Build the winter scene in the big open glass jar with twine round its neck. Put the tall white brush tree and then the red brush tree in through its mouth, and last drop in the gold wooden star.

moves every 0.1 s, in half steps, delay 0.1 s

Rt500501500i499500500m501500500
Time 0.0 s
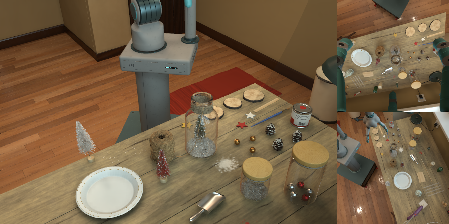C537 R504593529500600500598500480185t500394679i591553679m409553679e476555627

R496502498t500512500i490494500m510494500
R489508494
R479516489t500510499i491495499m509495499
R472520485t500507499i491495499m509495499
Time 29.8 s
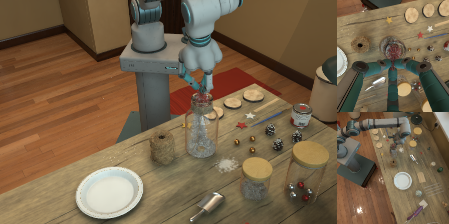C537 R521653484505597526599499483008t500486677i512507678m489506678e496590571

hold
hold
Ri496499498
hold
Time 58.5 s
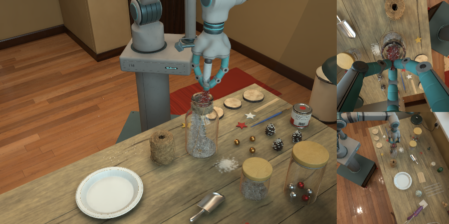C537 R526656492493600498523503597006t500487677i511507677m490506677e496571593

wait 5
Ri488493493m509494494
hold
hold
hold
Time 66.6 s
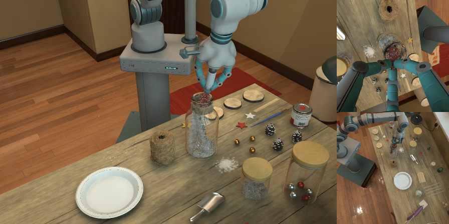C537 R527656487485597517522486597006t500487677i511506677m490506677e503586577

R512500510497472511500
R509500516491472508500
R505500520486472505500
R504500524482474501500
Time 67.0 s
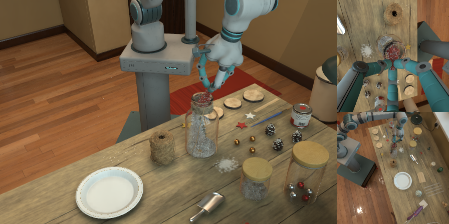C537 R529656490474596509500491600006t500487677i511506677m490506677e505581584

R499502525482478498500
R495502524482484495500
R489504521482490490500
R487504521481494485500
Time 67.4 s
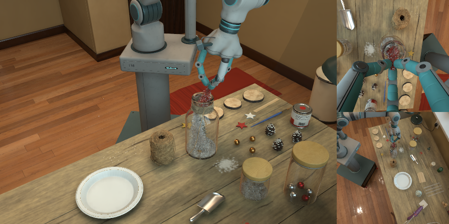C537 R529656494475597493486503599006t500487677i511506677m490505677e501572595

R484504518483496485500
R489502505498498486500
R492498491512500486500
R491496481522500488500
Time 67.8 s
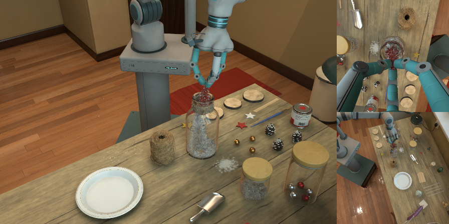C537 R527657496487598484484513598006t500487677i511506677m490506677e493566602

R492494480523500489500
R498496486516502493500
hold
hold
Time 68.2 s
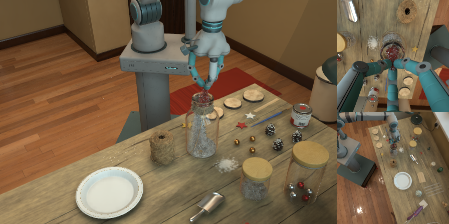C537 R526656493494600498485501599006t500487677i511506677m490506677e495570595

hold
hold
hold
hold
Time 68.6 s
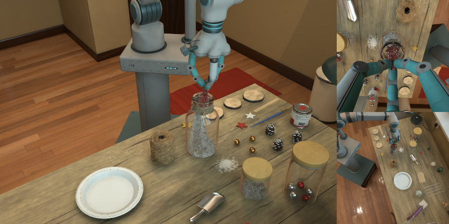C537 R526656493493600498485501599006t500487677i511506677m490506677e495570595

hold
hold
Rt500510494m508495495
hold
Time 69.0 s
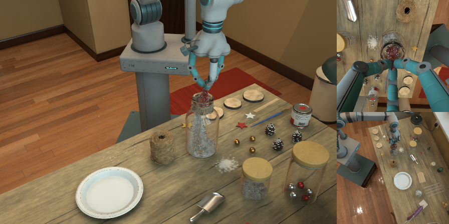C537 R526656493493600498485501599006t500487677i511506677m490506677e495570595

hold
hold
hold
hold
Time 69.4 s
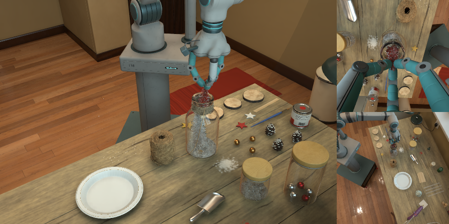C537 R526656493493600498485501599006t500487677i511507677m490506677e495570595

hold
hold
hold
hold
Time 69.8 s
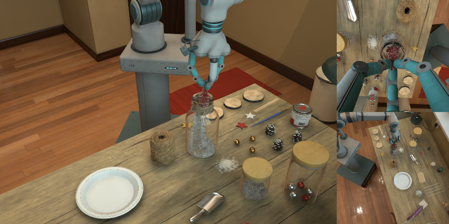C537 R526656493493600498485501599006t500487677i511507677m490506677e495570595

hold
hold
hold
hold
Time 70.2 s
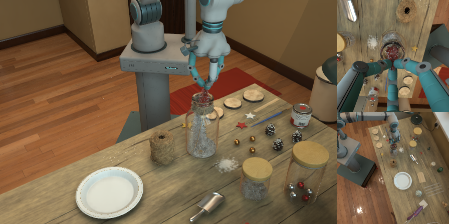C537 R526656493493600498485501599006t500487677i511507677m490506677e495570595

hold
hold
hold
hold
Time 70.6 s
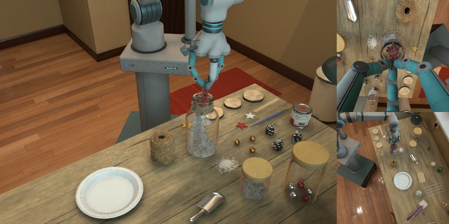C537 R526656493493600498485501599006t500487677i511507677m490506677e495570595

hold
hold
hold
hold
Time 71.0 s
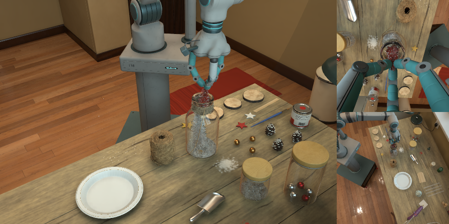C537 R526656493493600498485501599006t500487677i511507677m490506677e495570595

hold
hold
hold
hold
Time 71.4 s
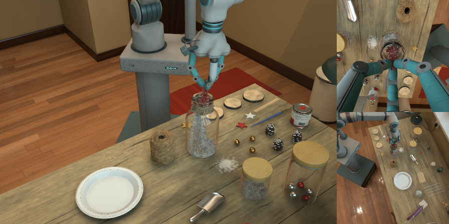C537 R526656493493600498485501599006t500487677i511507677m490506677e495570595

hold
hold
hold
hold
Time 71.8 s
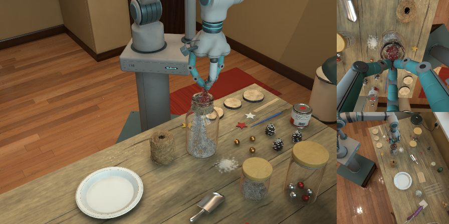C537 R526656493493600498485501599006t500487677i511507677m490506677e495570595

hold
hold
hold
hold
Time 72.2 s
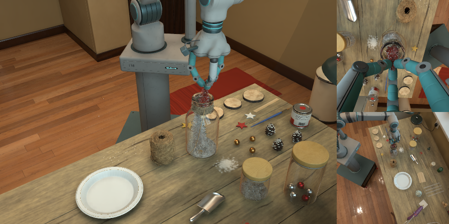C537 R526656493493600498485501599006t500487677i511507677m490506677e495570595

hold
hold
hold
hold
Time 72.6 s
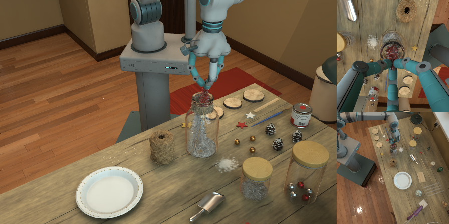C537 R526656493493600498485501599006t500487677i511507677m490506677e495570595

hold
hold
hold
hold
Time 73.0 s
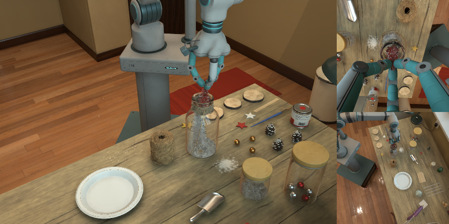C537 R526656493493600498485501599006t500487677i511507677m490506677e495570595

hold
hold
hold
hold
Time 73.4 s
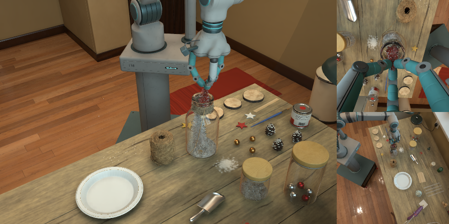C537 R526656493493600498485501599006t500487677i511507677m490506677e495570595

Ri488493492m509494495
hold
hold
hold
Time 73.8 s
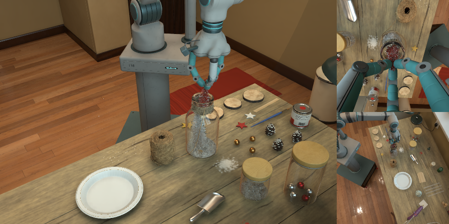C537 R526656493493600498485501599006t500487677i511507677m490506677e495570595

hold
hold
hold
hold
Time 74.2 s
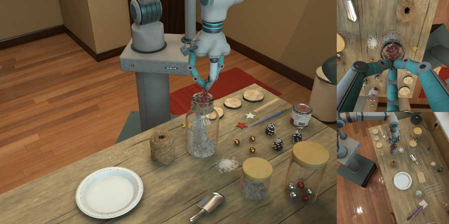C537 R526656493493600498485501599006t500487677i511507677m490506677e495570595

hold
hold
hold
hold
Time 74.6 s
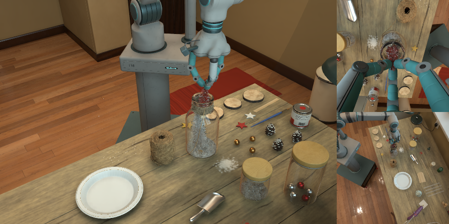C537 R526656493493600498485501599006t500487677i511507677m490506677e495570595

hold
hold
hold
hold
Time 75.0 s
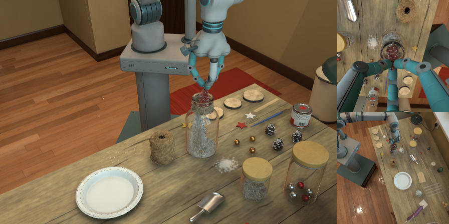C537 R526656493493600498485501599006t500487677i511507677m490506677e495570595

hold
hold
hold
hold
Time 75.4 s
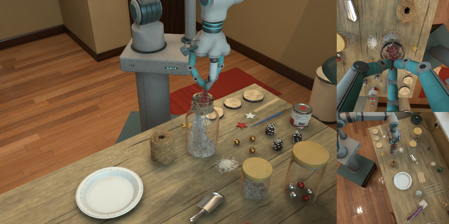C537 R526656493493600498485501599006t500487677i511507677m490506677e495570595

hold
hold
hold
hold
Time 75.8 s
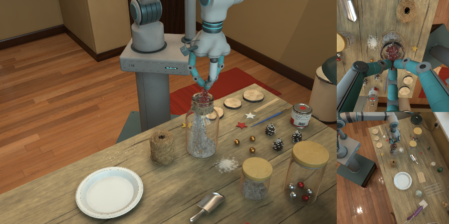C537 R526656493493600498485501599006t500487677i511507677m490506677e495570595

hold
hold
hold
hold
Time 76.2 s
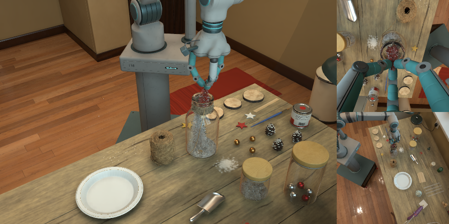C537 R526656493493600498485501599006t500487677i511507677m490506677e495570595

hold
Rt500509495m510494494
hold
hold
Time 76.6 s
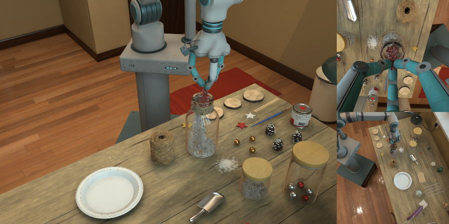C537 R526656493493600498485501599006t500487677i511507677m490506677e495570595

hold
hold
hold
hold
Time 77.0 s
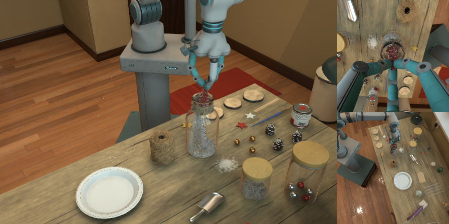C537 R526656493493600498485501599006t500487677i511507677m490506677e495570595

hold
hold
hold
R496502498499500499500
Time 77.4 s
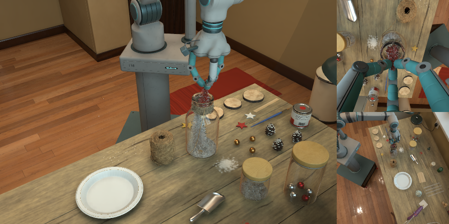C537 R526656493493600498485501599006t500487677i511507677m490506677e495570595

R494504497499500496500
R496508498502500496500
R497512500502500496500
R497512500502500496500
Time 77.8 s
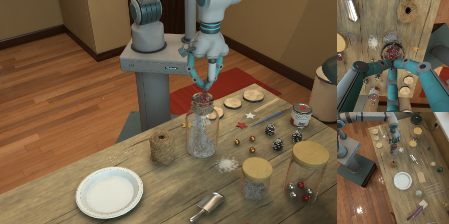C537 R525657493496600498485502599006t500487677i511507677m490506677e494570595

R496510498504500496500
R494512497504500493500
R500500500500500500500
R503498503498500504500
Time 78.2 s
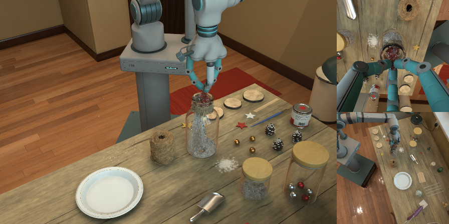C537 R525659492500600500485500599006t500487677i511507677m490506677e493570594

hold
hold
hold
hold
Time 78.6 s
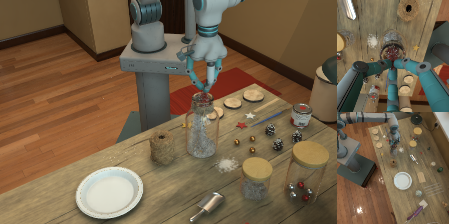C537 R525659493498600499485501599006t500487677i511507677m490506677e494570594

hold
hold
hold
hold
hold
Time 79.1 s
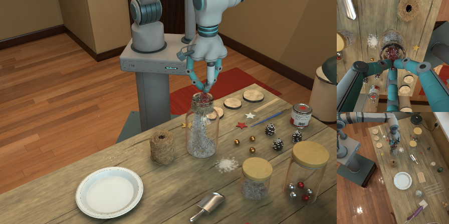C537 R525659493498600499485501599006t500487677i511507677m490506677e494570594

hold
hold
hold
hold
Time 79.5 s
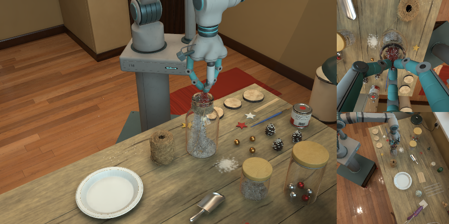C537 R525659493498600499485501599006t500487677i511507677m490506677e494570594

hold
hold
hold
hold
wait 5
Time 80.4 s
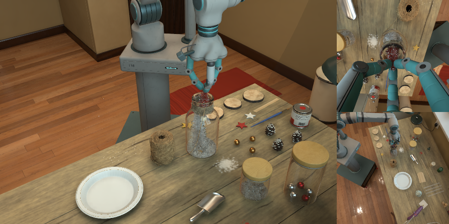C537 R525659493498600499485501599006t500487677i511507677m490506677e494570594

hold
hold
hold
hold
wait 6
